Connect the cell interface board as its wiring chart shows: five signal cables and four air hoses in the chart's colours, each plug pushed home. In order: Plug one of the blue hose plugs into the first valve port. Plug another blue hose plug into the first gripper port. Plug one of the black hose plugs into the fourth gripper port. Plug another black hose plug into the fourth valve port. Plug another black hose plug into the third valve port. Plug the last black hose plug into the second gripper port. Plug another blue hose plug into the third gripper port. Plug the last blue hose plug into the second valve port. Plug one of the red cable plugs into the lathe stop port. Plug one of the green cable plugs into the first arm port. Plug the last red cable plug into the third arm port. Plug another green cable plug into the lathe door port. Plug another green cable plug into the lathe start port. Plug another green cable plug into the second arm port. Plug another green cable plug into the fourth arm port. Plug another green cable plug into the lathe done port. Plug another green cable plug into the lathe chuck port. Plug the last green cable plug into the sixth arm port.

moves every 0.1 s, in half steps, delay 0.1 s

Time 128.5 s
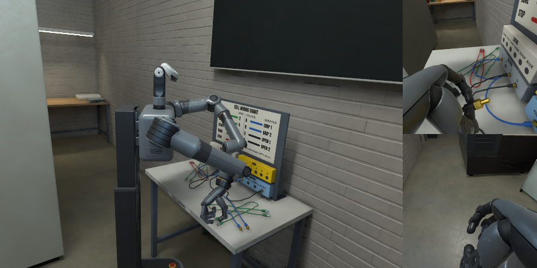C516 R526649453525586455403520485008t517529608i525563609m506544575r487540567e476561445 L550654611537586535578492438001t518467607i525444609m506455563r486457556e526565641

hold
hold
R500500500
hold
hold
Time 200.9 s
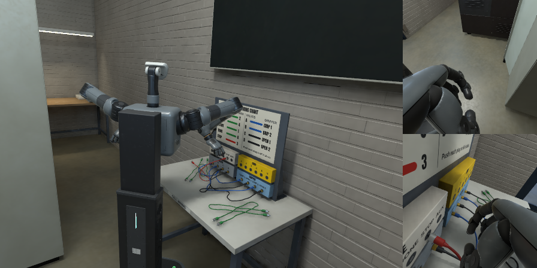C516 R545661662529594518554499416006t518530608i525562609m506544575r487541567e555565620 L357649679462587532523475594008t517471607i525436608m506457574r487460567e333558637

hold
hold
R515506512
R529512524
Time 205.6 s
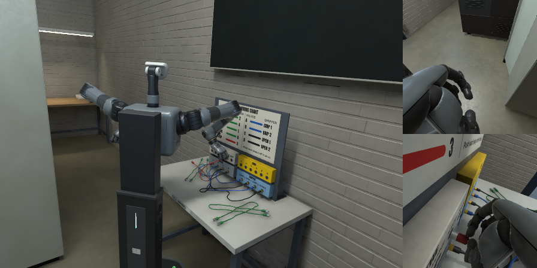C516 R554668668529594519554500416000t515540609i525557609m506544571r487541563e555569622 L357649679462586532523475594008t517471607i525436608m506457574r487460567e334558637

Rm500500499r500500499
hold
Rm500500499
Rm500500499r500500499
hold
R498500499
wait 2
R501500503
R505500504
R510498506
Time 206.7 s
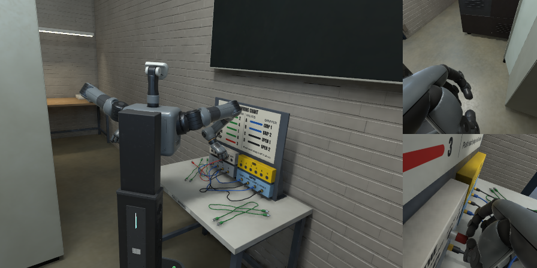C516 R554668668529594518554500416000t516540609i525556609m506544570r487541562e555570622 L357649679462586532523475594008t517471607i525436608m506457574r487460567e334558637

R512500507
R512500509m500500501r500500501
hold
hold
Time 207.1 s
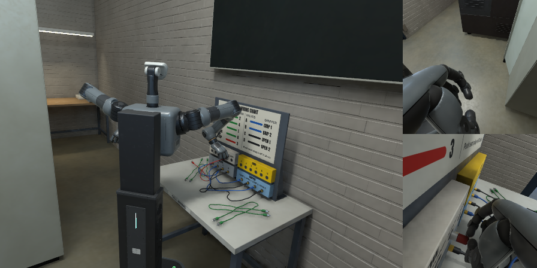C516 R554668668529594518554500416000t514541608i525556608m506544570r487541562e555570622 L357649679462587532523475594008t517471607i525436608m506457574r487460567e333558637

hold
R504502501
R500502500
R497502497
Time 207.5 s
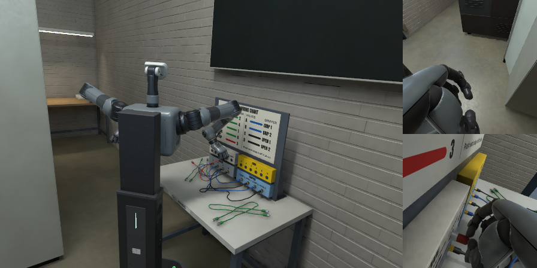C516 R554668668529594518554500416000t515541608i525556608m506544571r487541563e555569622 L357649679462587532523475594008t517471607i525436608m506457574r487460567e333558637

R495500496
hold
R496500499
hold
hold
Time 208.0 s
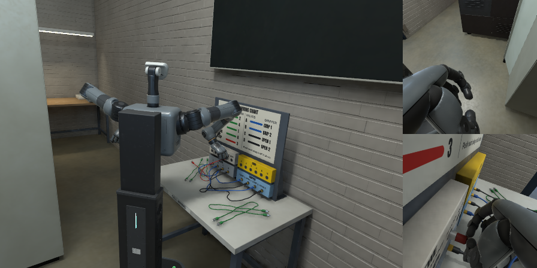C516 R554668668529594519554500416000t517540609i525556608m506544571r487541563e555569622 L357649679462586532523475594008t517471607i525436608m506457574r487460567e334558637

R502500501
R505500504
R508500507
R510500508
hold
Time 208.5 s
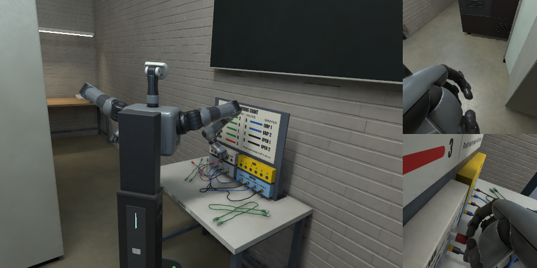C516 R554668668529594518554500416000t516541609i525556608m506544571r487541563e555570622 L357649679462587532523475594008t517471607i525436608m506457574r487460567e334558637

hold
hold
hold
R503500503
R500500500
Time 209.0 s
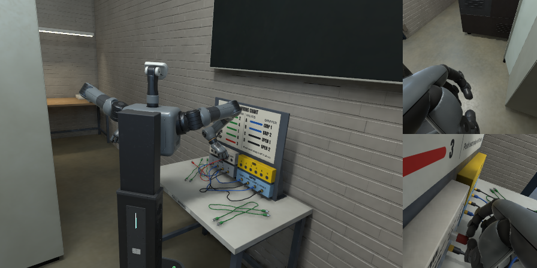C516 R554668668529594518554500416000t515541609i525556608m506544571r487541563e555570622 L357649679462587532523475594008t517471607i525436608m506457574r487460567e333558637

R496502499
R493502495
hold
hold
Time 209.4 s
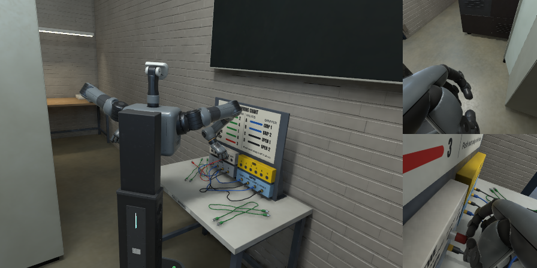C516 R554668668529594519554500416000t517540609i525556608m506544571r487541563e555569622 L357649679462586532523475594008t517471607i525436608m506457574r487460567e334558637

hold
R502500501
R505500504
R509500505
R510500508
hold
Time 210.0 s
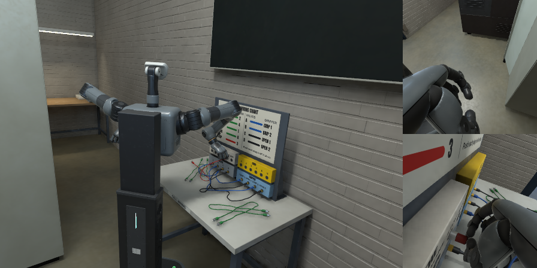C516 R554668668529594518554500416000t516541609i525556608m506544571r487541563e555570622 L357649679462587532523475594008t517471607i525436608m506457574r487460567e334558637

hold
hold
R503502503
R500502500
R497502497
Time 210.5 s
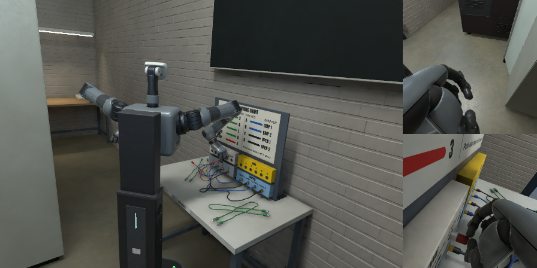C516 R554668668529594519554500416000t515541609i525556608m506544571r487541563e555570622 L357649679462587532523475594008t517471607i525436608m506457574r487460567e333558637

R495500496
R495500496
hold
hold
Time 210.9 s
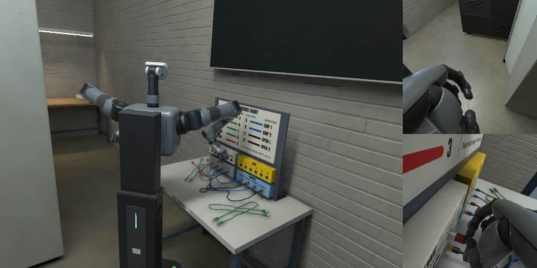C516 R554668668529594519554500416000t517540609i525555608m506544571r487541563e555569622 L357649679462586532523475594008t517471607i525436608m506457574r487460567e334558637

hold
R502500501
R505500504
R509500505
R510500508
hold
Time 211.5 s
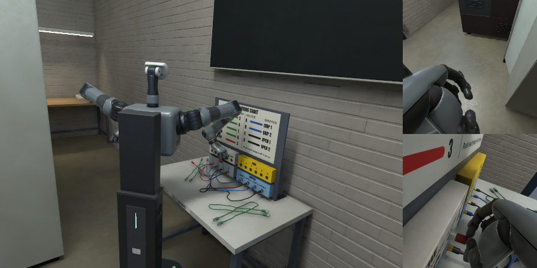C516 R554668668529594518554500416000t516541609i525555608m506544571r487541563e555570622 L357649679462587532523475594008t517471607i525436608m506457574r487460567e334558637

hold
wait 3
R503502503
R500502500
R497502497
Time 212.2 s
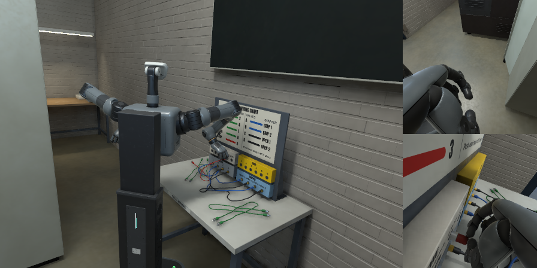C516 R554668668529594519554500416000t515541609i525555608m506544571r487541563e555570622 L357649679462587532523475594008t517471607i525436608m506457574r487460567e333558637

R495502496
R495500496
hold
hold
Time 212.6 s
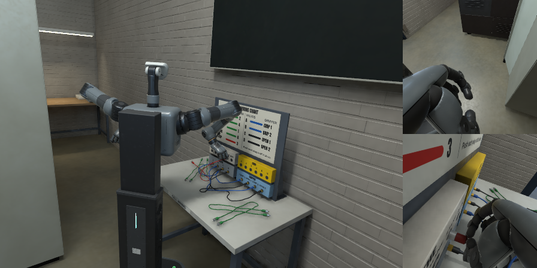C516 R554668668529594519554500416000t517540609i525555608m506544571r487541563e555569622 L357649679462586532523475594008t517471607i525436608m506457574r487460567e334558637

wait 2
Rt501502498i500499500m500500501r500500501
R497500497t500495499i500504501m500500503r500500503
Rt500491499i501506501m500500504r500500504
R498500499t500491499i501506501
hold
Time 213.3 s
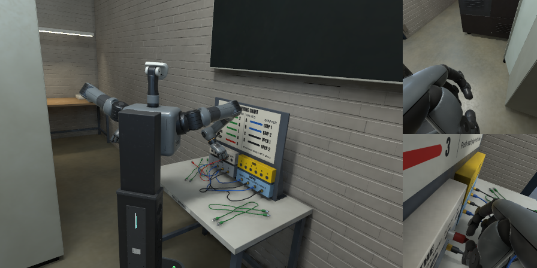C516 R553668667529594518554500416001t517534608i525560609m506544574r487540566e555569622 L357649679462587532523475594008t517471607i525436608m506457574r487460567e334558637

Rt500498500
hold
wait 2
R498502499
R499506502
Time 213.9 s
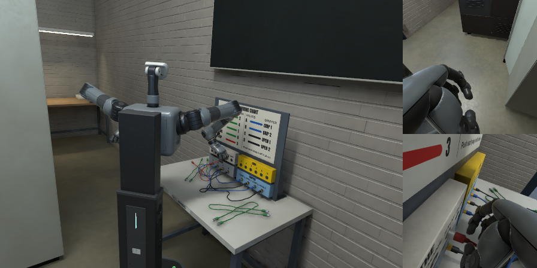C516 R553668667529594518554500416005t517531608i525562609m506544575r487541567e555570622 L357649679462586532523475594008t517471607i525436608m506457574r487460567e333558637

R499508504
R499506502
hold
hold
